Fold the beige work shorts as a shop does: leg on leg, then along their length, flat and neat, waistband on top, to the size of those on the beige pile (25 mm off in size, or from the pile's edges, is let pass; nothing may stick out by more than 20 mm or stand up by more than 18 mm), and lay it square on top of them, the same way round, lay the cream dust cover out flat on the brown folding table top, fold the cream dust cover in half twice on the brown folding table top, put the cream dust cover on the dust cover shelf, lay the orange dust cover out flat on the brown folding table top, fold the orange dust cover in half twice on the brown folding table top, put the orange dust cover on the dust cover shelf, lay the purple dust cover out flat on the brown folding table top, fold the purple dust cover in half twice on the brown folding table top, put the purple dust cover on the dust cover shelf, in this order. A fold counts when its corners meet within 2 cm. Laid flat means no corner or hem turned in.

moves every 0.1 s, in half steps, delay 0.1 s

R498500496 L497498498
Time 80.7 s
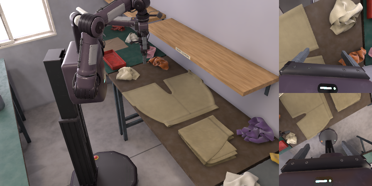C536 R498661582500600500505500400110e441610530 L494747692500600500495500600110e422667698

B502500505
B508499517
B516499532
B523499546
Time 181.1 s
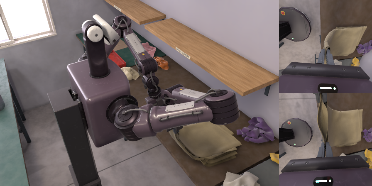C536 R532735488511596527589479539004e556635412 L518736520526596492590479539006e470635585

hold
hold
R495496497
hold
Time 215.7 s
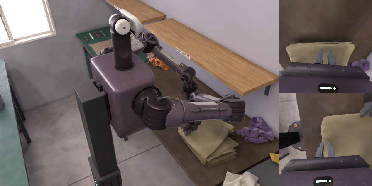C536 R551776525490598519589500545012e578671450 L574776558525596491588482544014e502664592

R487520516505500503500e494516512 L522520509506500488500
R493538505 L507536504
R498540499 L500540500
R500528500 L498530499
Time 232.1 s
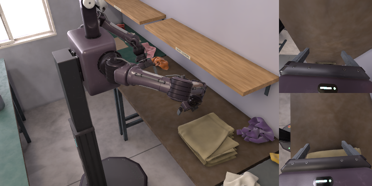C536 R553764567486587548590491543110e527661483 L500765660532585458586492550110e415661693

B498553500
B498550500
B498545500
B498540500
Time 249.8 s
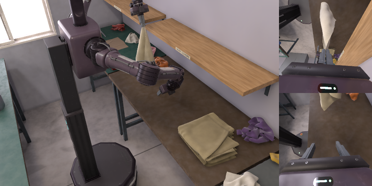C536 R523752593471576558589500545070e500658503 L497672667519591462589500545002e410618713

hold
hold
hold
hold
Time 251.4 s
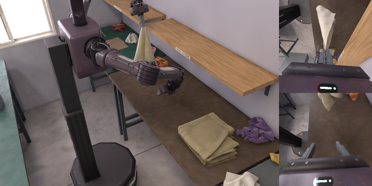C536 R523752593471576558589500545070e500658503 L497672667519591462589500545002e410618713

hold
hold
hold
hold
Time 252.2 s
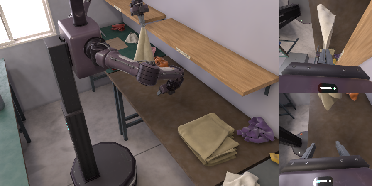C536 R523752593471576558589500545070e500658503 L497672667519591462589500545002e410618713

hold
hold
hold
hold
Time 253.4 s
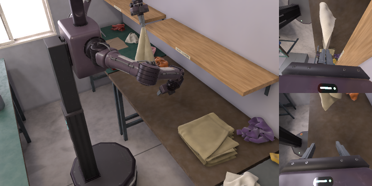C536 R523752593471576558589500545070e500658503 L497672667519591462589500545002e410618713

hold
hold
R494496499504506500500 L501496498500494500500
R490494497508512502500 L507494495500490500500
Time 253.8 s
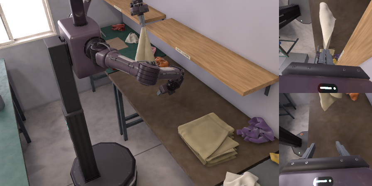C536 R523752593472576559590500544070e499659502 L498671667520591463588500547002e410618713

R485492495513518505500 L512490490499484502500
R482490495520522506500 L514486489499480502500
R481490497521524504500 L517486488501478503500
R482490500521526504500 L517488488501478503500
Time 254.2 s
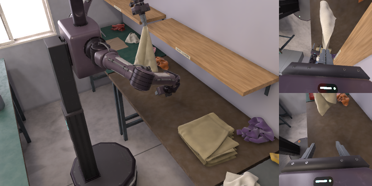C536 R520750592480567572596498529070e491660494 L501669664523591466581502559002e413617711

R482490504521526504500 L517488488498476504500
R481490506521524504500 L518488491496476503500
R482488509521524502500 L519490489499476502500
R483488507521524502500 L519490489499476502500
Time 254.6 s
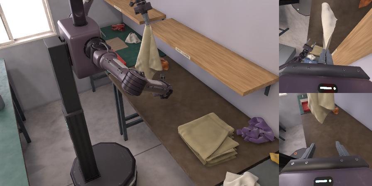C536 R516748594493554584600498510070e483660488 L506667662527591469569504573002e417616709

R485490508523524503500 L520488488497474501500
R485490512524524501500 L521490486497474501500
R486490513522524500500 L521492486499474502500
R488490514522524500500 L520492488499474502500e519488480
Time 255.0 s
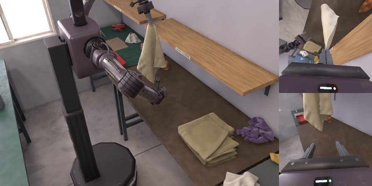C536 R514746596509538592600499491070e482661487 L512665658531591474553506585002e422615706

R488492519523524498500 L520492488497474501500e514482478
R486492522521524497496 L520492488497474501500e515480474
R487490525520524497500 L521492486497472501500e519486476
R486490527521524495500e522548527 L521492486497472501500e523492476
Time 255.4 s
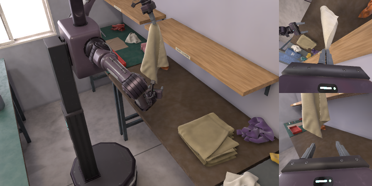C536 R512745600526523594596501473067e486667491 L517663655535591479534508594002e425611701

R485492529520524492500 L521492486497472501500e525494477
R485492530519526489494 L521494486496472500500e525496477
R485490535519526489500 L521496486496472500500
R485492537519526489500 L518496487497472501500
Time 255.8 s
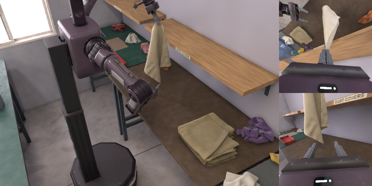C536 R509743607545507589589500455060e491681500 L522662652538591485513511599002e430610696

R487490538517526488500e497586555 L518496487497472501500
R486492536517526488500e483584547 L519496485497474501500
R489496526513520491500e477566536 L513496488498480499500
R491498518507512495500e482542522 L505498494498486499500e508494484
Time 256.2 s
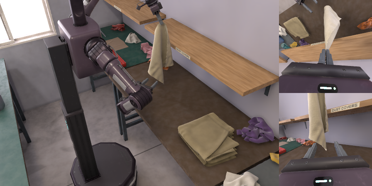C536 R507742614560493580580500440060e488699510 L527662649539591490493513599002e434609691

L501498498e502494487
L497498501
hold
hold
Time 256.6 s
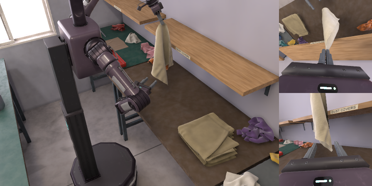C536 R506742615562491578579500438060e487701511 L527662648540591491491514599002e434608689

hold
hold
R496498503
R498498504
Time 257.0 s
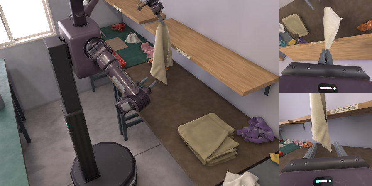C536 R506742615561492578579500438060e487701511 L527662648540591491491514599002e434608690

hold
hold
hold
hold
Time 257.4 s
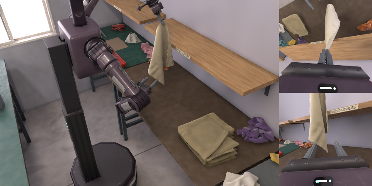C536 R507742616561491578579500438060e487701511 L528662648540591491491514599002e434608690

hold
hold
hold
hold
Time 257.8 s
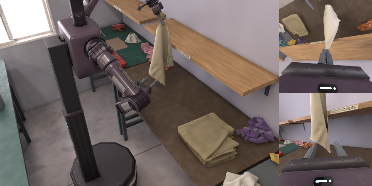C536 R506742616561491578579500438060e487701511 L527662648540591491491514599002e434608690

hold
hold
hold
hold
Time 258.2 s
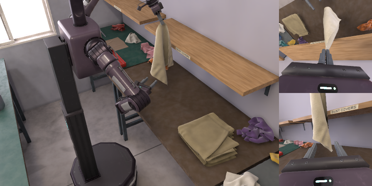C536 R507742616561491578579500438060e487701511 L527662648540591491491514599002e434608690

hold
hold
hold
hold
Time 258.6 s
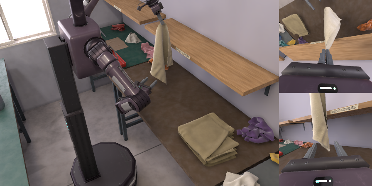C536 R507742616561491578579500438060e487701511 L527662648540591491491514599002e434608690

hold
hold
hold
hold
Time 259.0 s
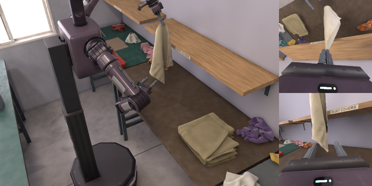C536 R507742616561491578579500438060e487701511 L527662648540591491491514599002e434608690

hold
hold
hold
hold
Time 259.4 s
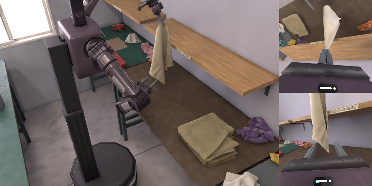C536 R507742616561491578579500438060e487701511 L527662648540591491491514599002e434608690

hold
hold
hold
hold
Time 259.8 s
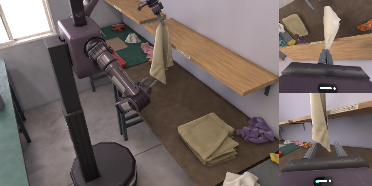C536 R507742616561491578579500438060e487701511 L527662648540591491491514599002e434608690

hold
hold
hold
hold
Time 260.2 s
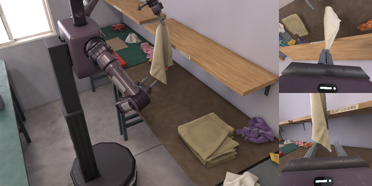C536 R507742616561491578579500438060e487701511 L527662648540591491491514599002e434608690

hold
hold
hold
hold
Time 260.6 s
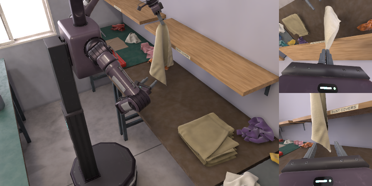C536 R507742616561491578579500438060e487701511 L527662648540591491491514599002e434608690

hold
hold
hold
hold
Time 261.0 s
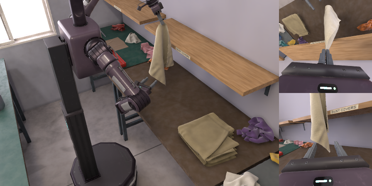C536 R507742616561491578579500438060e487701511 L527662648540591491491514599002e434608690

hold
hold
hold
hold
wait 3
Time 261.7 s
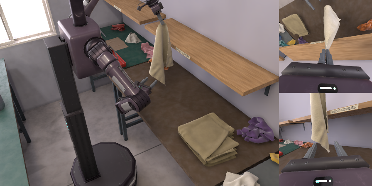C536 R507742616561491578579500438060e487701511 L527662648540591491491514599002e434608690

hold
hold
hold
hold
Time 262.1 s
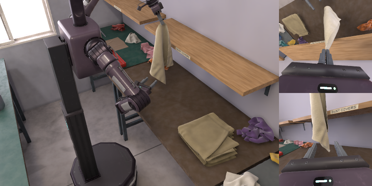C536 R507742616561491578579500438060e487701511 L527662648540591491491514599002e434608690

hold
hold
hold
hold
L495500502503506499500
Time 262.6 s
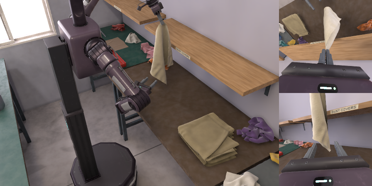C536 R507742616561491578579500438060e487701511 L527662648540591491491514599002e434608690

R496500498e491504495 L495500502504514500500
Re488504492 L494500504507522499500
R495498497 L493502505510528498500
R495498497e490502493 L492504507510530498500
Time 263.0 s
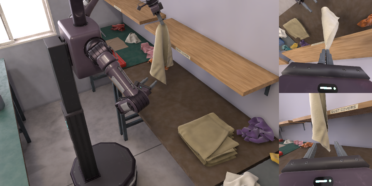C536 R506742615561491578579500438060e485701509 L527662649539592490507508599002e433608690

R496500495e487502491 L492502507510530498500
R496500495e490502493 L493502505511530496500
R497500496e491502495 L491502504511530496500
R497500496e491502495 L491504504510530498500
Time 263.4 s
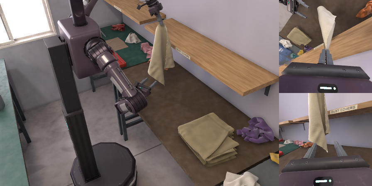C536 R506742614561491578579500438060e483702507 L526663650538592488530500595002e432607691

R497500496e491502495 L493502505510532498500
R495500497e491504495 L495504506510532498500
R496498498e491502495 L493502505511530496500
R496500498 L493502505511530496500
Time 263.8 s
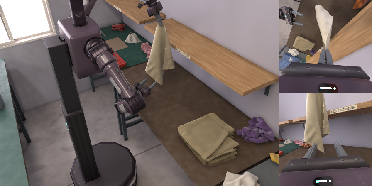C536 R506743613561492578579500438060e481702506 L526664651536592487550493587002e431606691

R495500497 L493502505511530496500
R495502497 L493502505510530498500
R497502496 L493502505510530498500
L494502504511530496500
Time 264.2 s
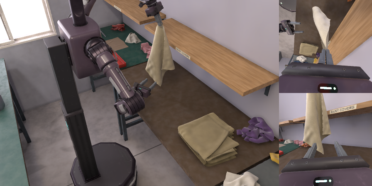C536 R506743613561491578579500438060e480702505 L525665652535593486570485570002e430605691

R496500498e493504496 L491504504511530496500
R495500497e488506494 L491504504511530496500
R496500498e489504495 L492502503511530496500
R496500498 L492502503511530496500
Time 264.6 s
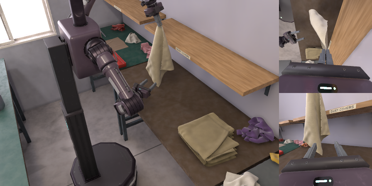C536 R505743612561491578579500438060e478702504 L524666653534593485584477550002e428604691

L494502504509530496500e496492495
R498500499 L493504505509530496500
R498500499 L493502505511530496500
R496502498 L494502504511530496500
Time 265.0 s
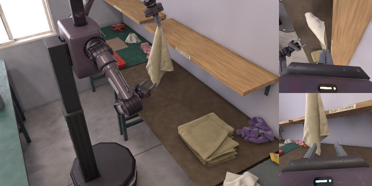C536 R505744612561491578579500438060e478702504 L523667653533593485592472527002e427603690

L493502501509532496500
R498500499 L492502503508530497500
R498500499 L493502505510530498500
R496502498 L494502504511530496500
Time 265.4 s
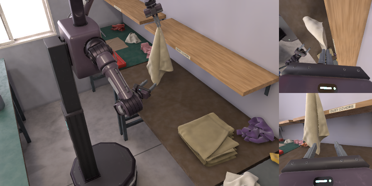C536 R505744611561491578579500438060e478702504 L522668654531594484595469502002e426602689

L495502502511530496500
R496500500 L492502503509530496500
L492500503509530496500
R497500501 L494502504509530496500e496490491
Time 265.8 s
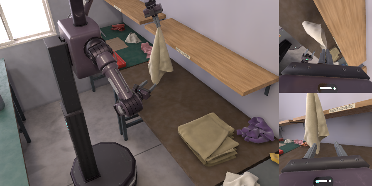C536 R505745611561492578579500438060e478702504 L521668654530594484592467477002e425601689

R498502499 L494502504510532494500
L494500504510530494500
R496502500 L495502502510530494500
L495502502510530494500
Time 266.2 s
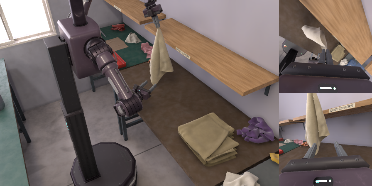C536 R505746611561491578579500438060e477702504 L521669654530594484582466454002e424599687

R496502500 L495500502510530494500
L495500502510530494500
R496500500500502500500 L495500502509530496500
R496502500 L495500502509530496500
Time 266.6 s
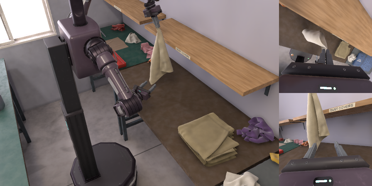C536 R505746610562491578578500438060e477703504 L520670655530594484567467434002e422597687

R497502501500502500500 L495500502510530494500
R497502501 L495500502510530494500e502504505
R496502500497502501500 L495500502510530494500
L495500504510530494500
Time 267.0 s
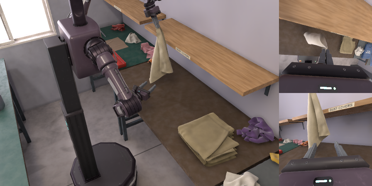C536 R504747610563492577578500437060e477704504 L520670655531594484548470418002e422597687

R496500498499504502500 L496500503510530494500e502502501
R496500498 L496500500509530496500
R496500500498502499500 L495500502509530496500e504504500
R497502501497504501500e488506496 L496498503510530494500
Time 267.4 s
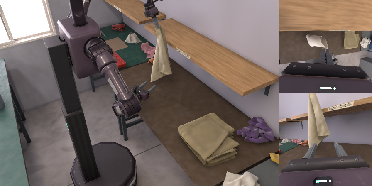C536 R504747610565493576576500435060e476704504 L520670655531594484526476407002e422597687

Re484506496 L497500501510530494500e506504501
R496500500499502502500 L496500500509530496500
R496502500499504502500 L495500502509530496500e506502501
R497502501497504501500 L496498503512530495500
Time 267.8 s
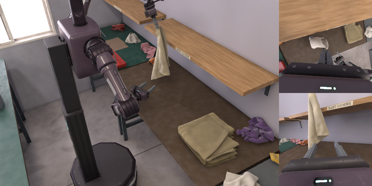C536 R504748610567495574574501433060e474705504 L520670655530594484502482402002e422597687

R497500501497504501500 L497498501512530495500e505502498
R496500498 L496498500506522496500
L496500500504512497500e506508505
L496500500503506499500
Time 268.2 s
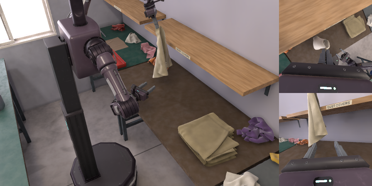C536 R504748610568496573573500432060e473706504 L520671655530594484485488402002e422598688

hold
R497498501 L497498501
hold
hold
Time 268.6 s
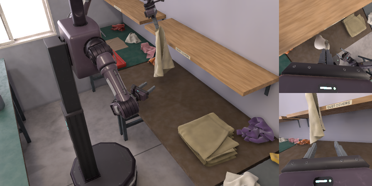C536 R504748610568496573573500432060e473706504 L520671655530594484484489402002e422598687

hold
hold
hold
hold
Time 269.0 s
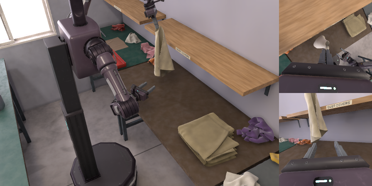C536 R504748610568496573573500432060e473706504 L520671655530594484484489402002e422598687

hold
hold
hold
hold
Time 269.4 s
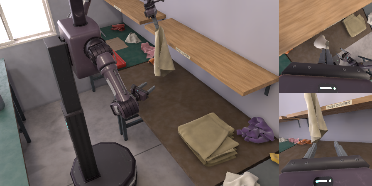C536 R504748610568496573573500432060e473706504 L520671655530594484485489402002e422598687

hold
hold
hold
hold
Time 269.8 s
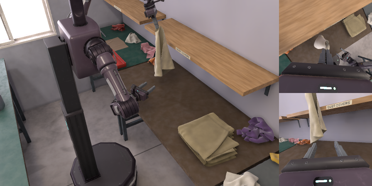C536 R504748610568496573573500432060e473706504 L520671655530594484485489402002e422598687

hold
hold
hold
hold
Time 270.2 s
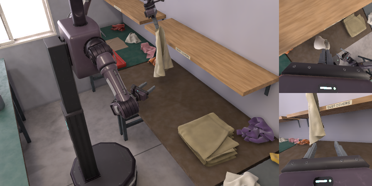C536 R504748610568496573573500432060e473706504 L520671655530594484485489402002e422598687

hold
hold
hold
hold
